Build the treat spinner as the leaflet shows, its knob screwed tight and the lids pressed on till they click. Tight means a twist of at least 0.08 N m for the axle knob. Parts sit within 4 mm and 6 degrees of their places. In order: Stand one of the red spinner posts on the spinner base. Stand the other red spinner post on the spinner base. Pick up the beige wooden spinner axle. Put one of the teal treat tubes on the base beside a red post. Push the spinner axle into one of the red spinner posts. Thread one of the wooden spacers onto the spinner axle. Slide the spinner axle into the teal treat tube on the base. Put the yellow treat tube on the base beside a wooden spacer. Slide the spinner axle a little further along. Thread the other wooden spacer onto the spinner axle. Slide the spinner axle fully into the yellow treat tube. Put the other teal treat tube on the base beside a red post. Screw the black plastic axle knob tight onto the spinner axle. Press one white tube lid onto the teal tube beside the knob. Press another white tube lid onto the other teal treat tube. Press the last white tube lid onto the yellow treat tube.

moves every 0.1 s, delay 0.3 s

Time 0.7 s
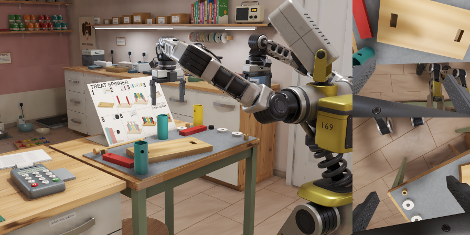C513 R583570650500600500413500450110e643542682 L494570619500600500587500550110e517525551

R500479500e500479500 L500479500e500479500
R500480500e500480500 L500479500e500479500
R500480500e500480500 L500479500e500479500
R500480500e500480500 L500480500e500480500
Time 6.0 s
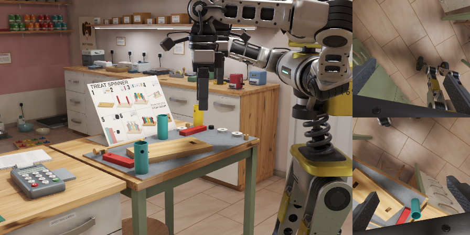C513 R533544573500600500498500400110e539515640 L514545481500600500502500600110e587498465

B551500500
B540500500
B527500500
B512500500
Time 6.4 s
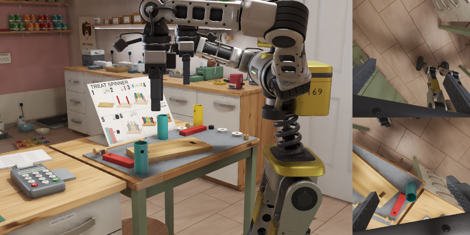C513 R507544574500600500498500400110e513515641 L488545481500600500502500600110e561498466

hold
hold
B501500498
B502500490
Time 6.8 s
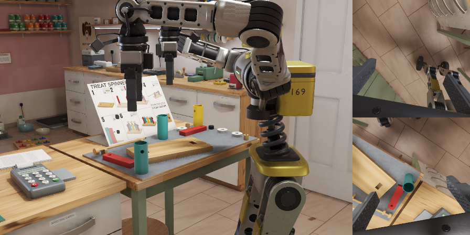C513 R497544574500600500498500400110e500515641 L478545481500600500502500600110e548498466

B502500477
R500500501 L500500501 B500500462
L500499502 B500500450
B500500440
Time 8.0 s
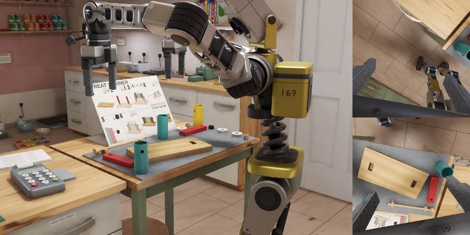C513 R502544608500600500459500409110e528515667 L448545531500600500541500591110e508498487

L500500499 B500500464
R500500499 L500500498 B500500478
hold
L500500498
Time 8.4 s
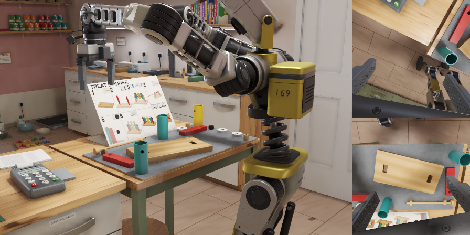C513 R507544621500600500445500416110e544515676 L441545553500600500555500584110e493498501

hold
hold
R500500500
hold
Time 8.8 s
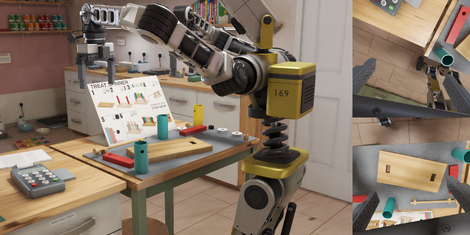C513 R508544622500600500443500418110e548515677 L441545556500600500557500582110e490498504

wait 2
L499500500
L498500500501500502500
L495499500502501504500
L493499500504501505500e504500495
L490498501505501507500e505500493
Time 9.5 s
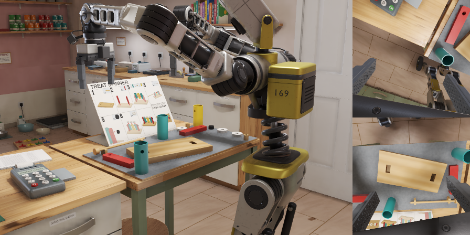C513 R508544622500600500443500418110e548515677 L440545556500600500557500582110e490498504

L488497501506501509500e506501491
L486497501507502510500e507502489
L485496501507503512500e508504488
L483494502508503514500e508505487
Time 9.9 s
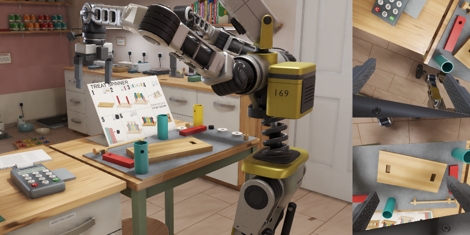C513 R508544622500600500443500418110e548515677 L437544556491599506558500581110e492498502

L482491503510504515500e509506486
L480489504511505517500e510508484
L480487506511506519500e510509484
L480483507510508521500e509511484
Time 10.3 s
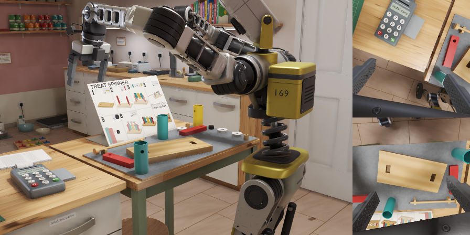C513 R508544622500600500443500418110e548515677 L430542557473595518561502579110e495500497

L480479508510509523500e509512485
L481477509509511525500e509514485
L482474508507513528500e508515486
L482470507504514532500e507515487
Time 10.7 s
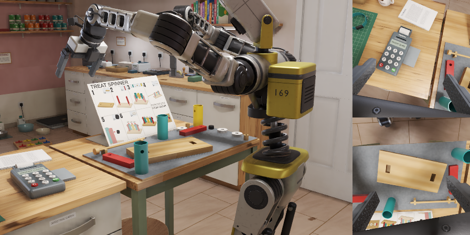C513 R508544622500600500443500418110e548515677 L422536560451579536568509573110e499504491

L483467506500514536500e506514489
L485465504496515540500e505514490
L488464502491514544500e504515491
L492464500487512548500e503516492
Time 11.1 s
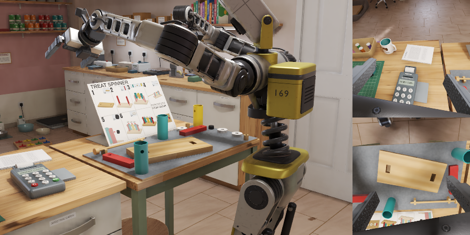C513 R508544622500600500443500418110e548515677 L414524563431549553571535561110e502510485

L496467498484510550500e502516493
L499471497481508552500e499518495
L502477498480505554500
L504486502479503555500
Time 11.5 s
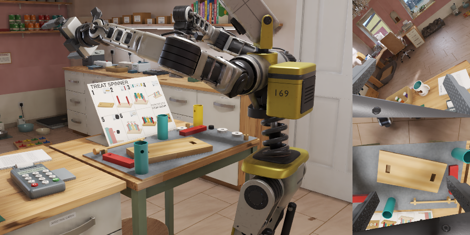C513 R508544622500600500443500418110e548515677 L409509563423508563541583539110e504516481

L507497509479502555500
L508510517480502553500
L510522528482503549500
Re500501500 L512533539483505545500e472534522
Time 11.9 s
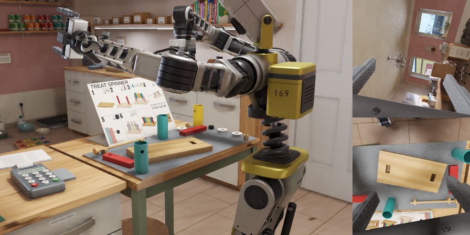C513 R508544622500600500443500418110e548515677 L411501564437472572468594508110e502525480

L517540549483507542500e471529526
L524543558483510542500e471525532
L530549563483513541500e470519537
L535553563483515541500e472516540
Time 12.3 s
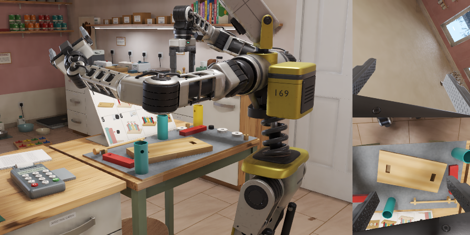C513 R508544622500600500443500418110e548515677 L415511577467459585414550491110e492539486

L541554561483518541500e475510541
L544558556483521541500e477504543
L544558548484523541500e479499544
L541559539484525539500e482494544
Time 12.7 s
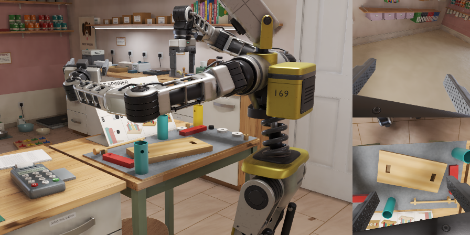C513 R508544622500600500443500418110e547515677 L428532604508474596401489505110e480548501

L537557529484527537500e485490544
L530554519484528536500e489489542
L522550510484528534500e492486540
L514545502484527532500e494482537
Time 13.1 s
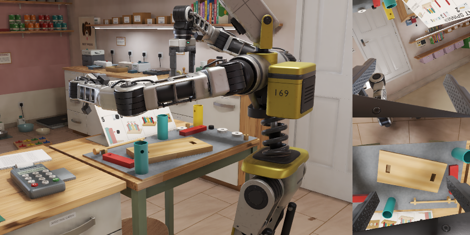C513 R508544622500600500443500418110e547515677 L447557623546513588431443545110e471548519

L506538496484526530500
L499530491484525527500
L493522488483524524500
L489515486483521522500
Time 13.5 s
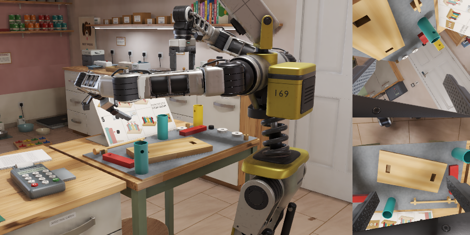C513 R508544622500600500443500418110e547516677 L455578627559558557488437577110e467542536

L486508486484519520500
L484503486485517517500
L483499487487514515500
L484496489488511513500e505484516
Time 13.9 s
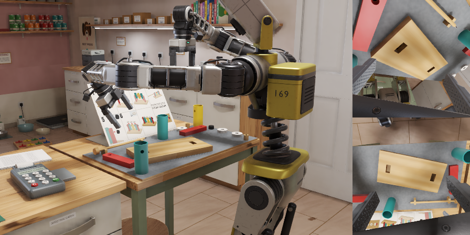C513 R508544622500600500443500418110e547516677 L452586621547586520535461585110e467536550

L487494490489509510500
L489493492491508508500
L491494494493506506500
L494496496495503505500
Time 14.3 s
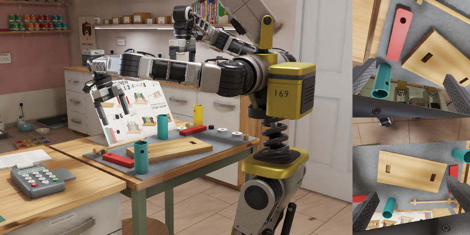C513 R508544622500600500443500418110e547515677 L445586616529596495557487581110e468530558

L497498498498502503500
L499499499
hold
hold
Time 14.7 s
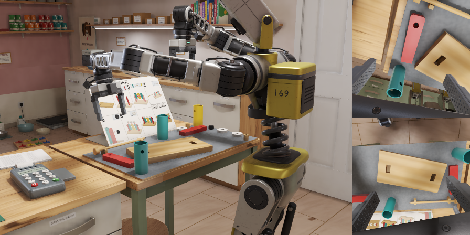C513 R508544622500600500443500418110e547515677 L442584614520597484563500577110e470526562

R501504505498509500460e509493508 L500511500500500500460
R503509511496520500460e519486515 L500524500500500500460
R504513519495529499460e525490522 L500536500499500499462
R505516523494535499486e525501525 L500542501
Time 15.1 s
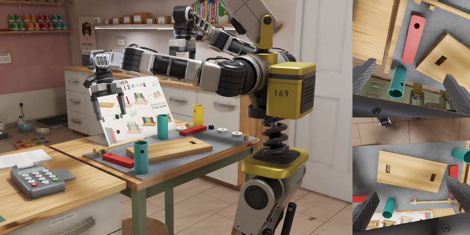C513 R508544622500600500442500418110e547515677 L441584614520597484564500577110e470526562

R506518525493537498500e524510526 L500545501
R506519525493537497500e524514525 L501543500
R506519526493538496500e525512522 L501534500
R506519526494538496500 L500524500
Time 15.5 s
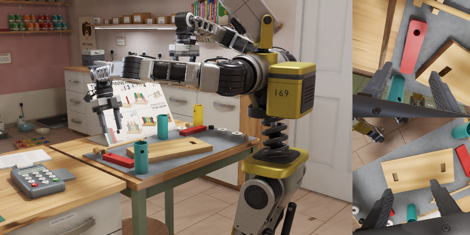C513 R510550631499600492412495452060e556512685 L441599614521596483564500577060e469533563

R506518526494538496500 L500512500
R505518526494537495500
R505519526494537494500 L500500500
R505519526494537494500
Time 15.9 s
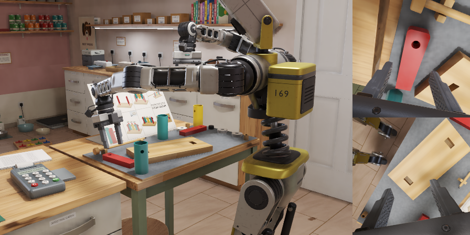C513 R512558642497598483400498507060e567518695 L442613614521596483564500577060e470541565

R506519527494537493500
R506518527494537493500
R505519527494537493500
R505519527495537492500
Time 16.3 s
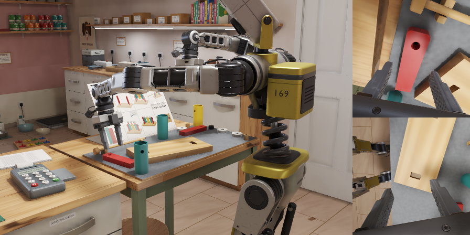C513 R514566653494597476419509558060e578523702 L442613614520596483564500577060e470541565

R505519527495537491500
R505519527495537492500
R506519527495537492500
R506519527494537491500
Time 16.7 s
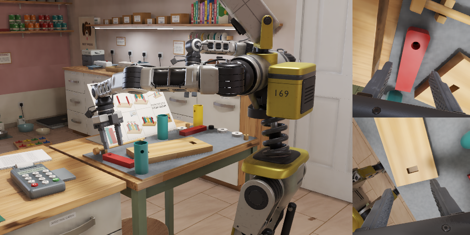C513 R517574665491596472463523590060e588528706 L442613614520596483564500577060e470541565

R505518527494537491500
R505519528495537491500
R505519528495537491500
R506519528495537491500
